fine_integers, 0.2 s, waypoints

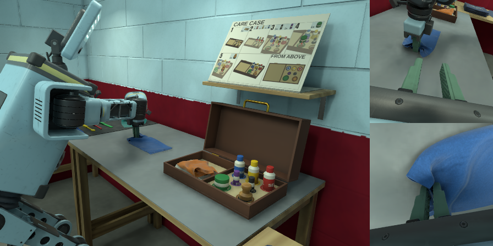R 550 88 14, 0 -10 -100, -3 -99 10, 8. L 477 281 123, 12 -95 -28, -99 -12 -1, 31. Base. Camera -248 -1131 477, 67 70 -25, 72 -69 3
54986,8761,1446,30414,-466,-45,829,47657,28113,12330,15117,-13522,11490,3087,0,0,0

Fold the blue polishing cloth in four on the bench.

55019,8572,1242,30138,-463,-37,530,47683,28118,12312,15122,-13518,11481,3087,1,2,0
